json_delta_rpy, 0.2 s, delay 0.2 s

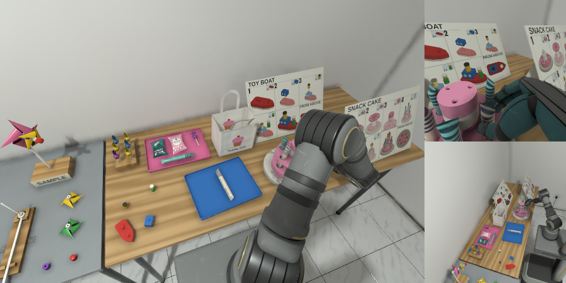R 347 -388 150, 58 36 -73, 52 -85 0, 28, tips 13 18 104, 18 58 105, 4 59 105. Base. Camera 13 132 773, 63 -22 -75, -33 -94 0

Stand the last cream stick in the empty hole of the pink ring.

{"arm": {"position": {"x": -5.8, "y": -3.6, "z": 19.7}, "grip": 0.36}}
